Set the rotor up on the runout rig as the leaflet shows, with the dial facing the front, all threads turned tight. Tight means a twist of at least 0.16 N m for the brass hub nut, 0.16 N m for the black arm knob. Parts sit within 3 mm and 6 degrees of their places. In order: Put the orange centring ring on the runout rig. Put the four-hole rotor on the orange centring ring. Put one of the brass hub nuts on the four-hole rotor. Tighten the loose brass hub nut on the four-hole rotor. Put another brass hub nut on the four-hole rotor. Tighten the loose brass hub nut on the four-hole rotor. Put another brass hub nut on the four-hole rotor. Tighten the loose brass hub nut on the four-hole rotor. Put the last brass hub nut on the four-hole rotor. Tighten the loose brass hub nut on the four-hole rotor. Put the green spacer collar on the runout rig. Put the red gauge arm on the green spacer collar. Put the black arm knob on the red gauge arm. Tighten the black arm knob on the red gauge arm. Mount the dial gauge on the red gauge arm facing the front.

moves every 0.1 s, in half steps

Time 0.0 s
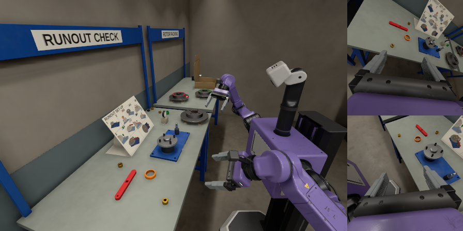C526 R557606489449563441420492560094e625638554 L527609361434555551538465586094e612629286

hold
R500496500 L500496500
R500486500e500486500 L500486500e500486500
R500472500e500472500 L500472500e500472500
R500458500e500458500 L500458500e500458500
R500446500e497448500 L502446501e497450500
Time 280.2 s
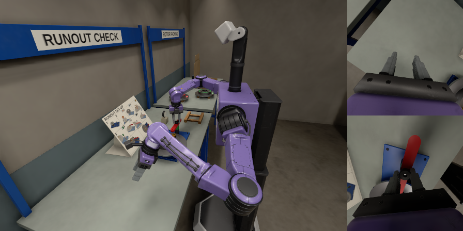C526 R499646524499600500600501499028e552588589 L454631382451587493485499599044e544606335

R500500500498626499500
R500500500500586500500
R500500500500544500500
hold
hold
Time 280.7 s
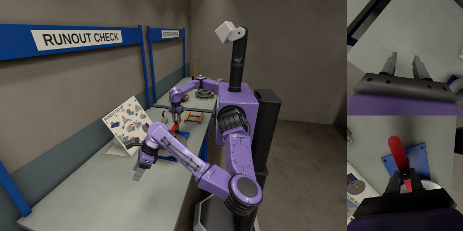C526 R499646524500600500588500453029e552590589 L454631382451587493485499599044e544606335

hold
R500500500500502500510
R500500500500502500507
hold
hold
R500492500
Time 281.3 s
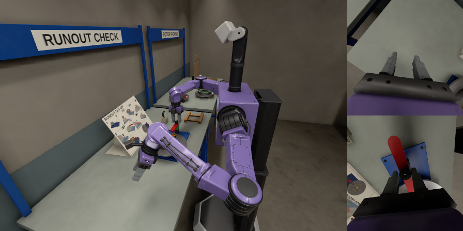C526 R499646524500600500588500453036e552590589 L454631382451587493485499599044e544606335

R500480500
R498466506500496500540
R496460517502490501540
R491464529503482505540
R488472535503472508512
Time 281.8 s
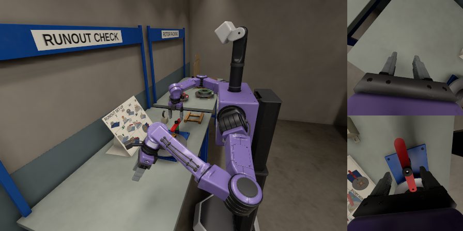C526 R498639527498600501591502458076e554587590 L454631382451587493485499599044e544606335

R489480538505464510500
R487484539505462510500
R487488539508462509500
R487490539508462509500
R487490539509462511500
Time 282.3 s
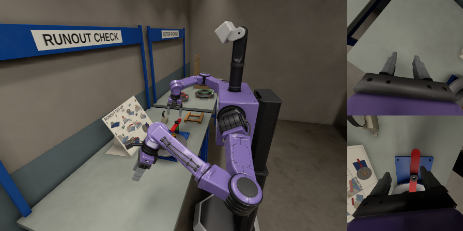C526 R495636535490599504599510486078e560585592 L454631382451587493485499599044e544606335

R486492541509462511500
R486494541511462509500
R486494541509464508500
R485496542511464509500
R486498541511464509500
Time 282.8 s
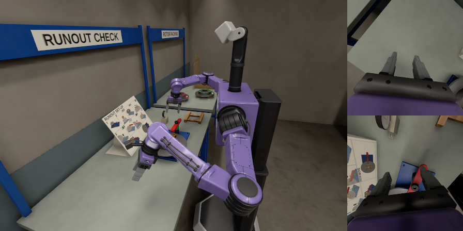C526 R492634545481598507597517517078e567584594 L454631382451587493485499599044e544606335

R486498541512462508500
R486498541512464508500
R488500542515464507500
R488502542515464507500
R486502541515464507500
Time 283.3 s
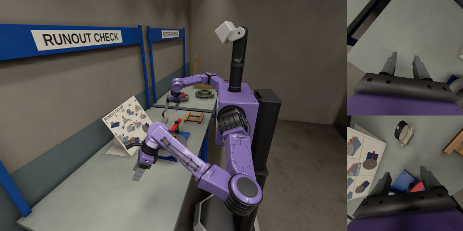C526 R489634554473596510586519547078e573584596 L454631382451587493485499599044e544606335

R486502541515464507500
R486506541516464509500
R486506541518464507500
R487508539518464507500
R487510539518466507500
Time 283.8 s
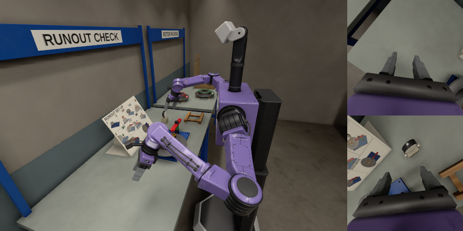C526 R486635564464593513568516572078e579586597 L454631382451587493485499599044e544606335

R487512539518466507500
R487512539519466506500
R489514538520466504500
R489516538520466504500
R488516535519470506500
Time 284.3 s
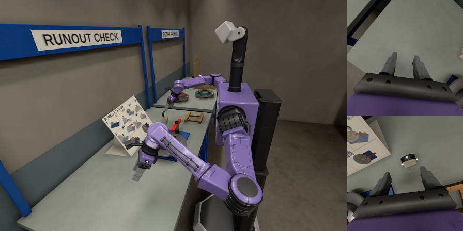C526 R483639573457589516545506589078e583587597 L454631382451587493485499599044e544606335

R490514531515476505500
R493512523510484503500
hold
hold
hold
hold
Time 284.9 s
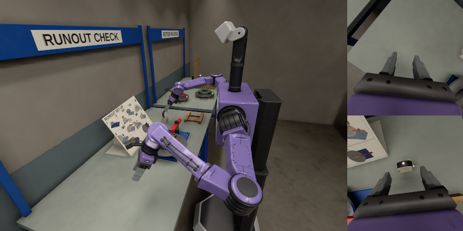C526 R481641577453586517534500594078e586588597 L454631382451587493485499599044e544606335

hold
R493508502
R488520505
R479536506
R472548508
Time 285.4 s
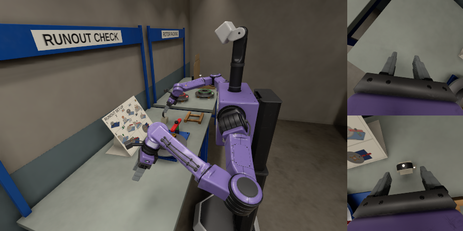C526 R479645578453586517534500594078e584588597 L454631382451587493485499599044e544606335

R469554508
R470552511
R475544508
R481534507500500500500e479512497 Le500500500
hold
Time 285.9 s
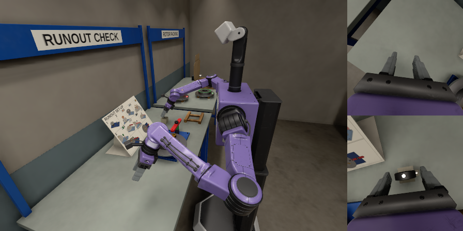C526 R472656580453587517534500594078e576590596 L454631382451587493485499599044e544606335

R496508502
hold
hold
hold
R500500500500500500465
hold
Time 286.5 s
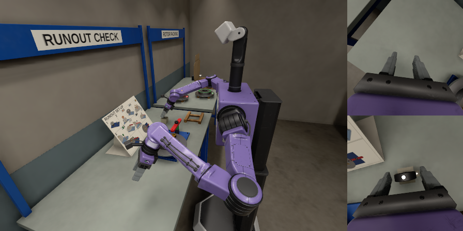C526 R472656580453587517534500594063e576590596 L454631382451587493485499599044e544606335

hold
hold
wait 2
R500486500
R500472500
R500456500
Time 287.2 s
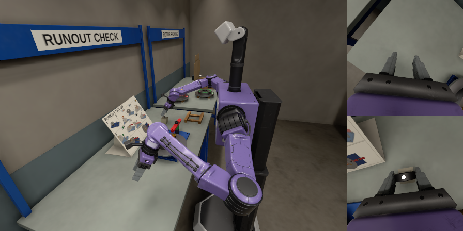C526 R472653580453587517534500594053e576590596 L454631382451587493485499599044e544606335

R501450498
R501444496
R503440490
R506432468
R513422442
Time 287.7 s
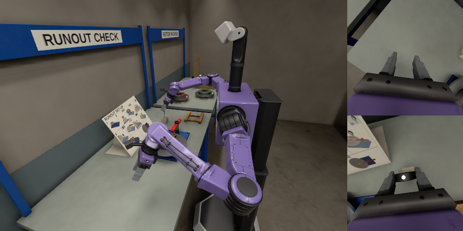C526 R473640576453587517534500594053e577587597 L454631382451587493485499599044e544606335

R518418418
R523420403
R525436392
R527452386
R528470379e444480486
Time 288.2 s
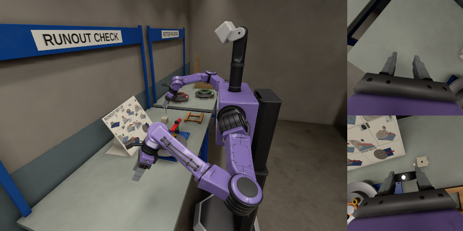C526 R479624553453586517534500594053e572582595 L454631382451587493485499599044e544606335

R529482374
R530494373
R530502373
R530510373
R529514374
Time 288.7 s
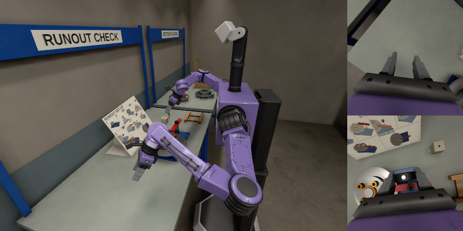C526 R485624525453586517534500594053e555577589 L454631382451587493485499599044e544606335

R529518380
R527520389
R521518415
R514512441
R506506471498500499500
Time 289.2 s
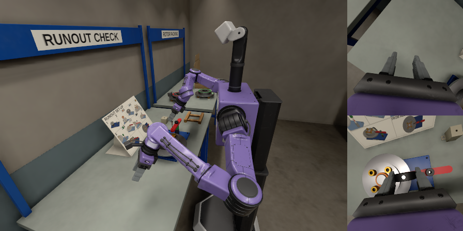C526 R490628504453587517534500594053e537573576 L454631382451587493485499599044e544606335

R503502490
hold
hold
hold
R500510500
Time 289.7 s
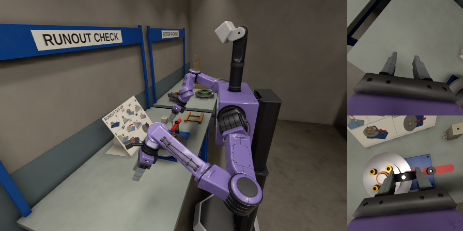C526 R490628503453587517534500594053e536573575 L454631382451587493485499599044e544606335

R497520500500498500500
R497528500
R499526502
R500526500
R500524500
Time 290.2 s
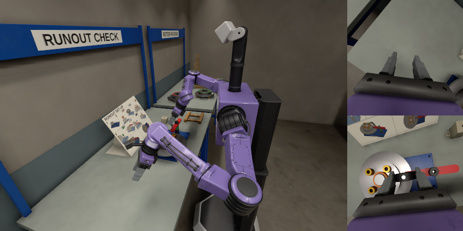C526 R490634503453587516533500594053e535576575 L454631382451587493485499599044e544606335

R501530498
R502534501
R502534501e496522499
R500528500e496522499
R501518498
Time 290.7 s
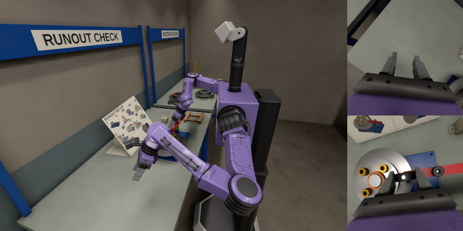C526 R490641503453587516533500594053e534580575 L454631382451587493485499599044e544606335

hold
hold
hold
R502502501500500500521
hold
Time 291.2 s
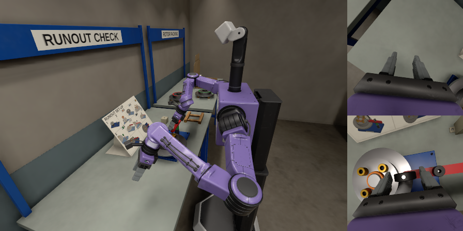C526 R490642503453587517533500594074e534581575 L454631382451587493485499599044e544606335

hold
hold
R503494500
R508482497
R517466493
R528450489
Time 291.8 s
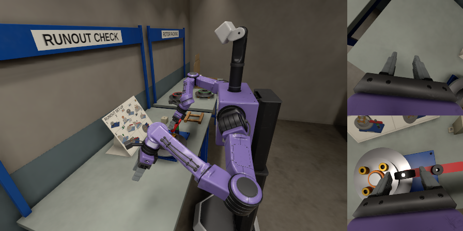C526 R491639503453587517533500594074e534579575 L454631382451587493485499599044e544606335

R532436491
R533428492
R527416502
R518402516
R511394528
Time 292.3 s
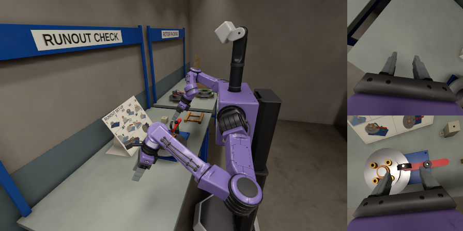C526 R498622502453587516533500594074e538570576 L454631382451587493485499599044e544606335

R507396532
R505412528
R503434521
R501460511
hold
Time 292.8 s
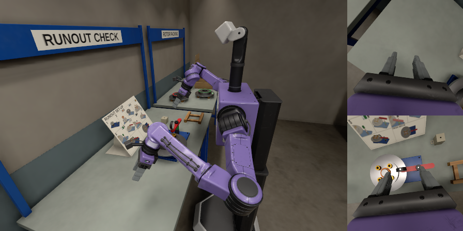C526 R499603508453587516533500594074e546563580 L454631382451587493485499599044e544606335

hold
hold
hold
hold
hold
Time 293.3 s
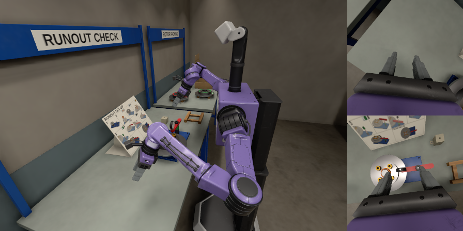C526 R499603508453587517533500594074e546563580 L454631382451587493485499599044e544606335

hold
hold
hold
hold
hold
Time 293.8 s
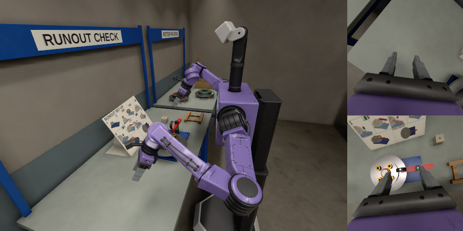C526 R499603508453587517533500594074e546563580 L454631382451587493485499599044e544606335

done
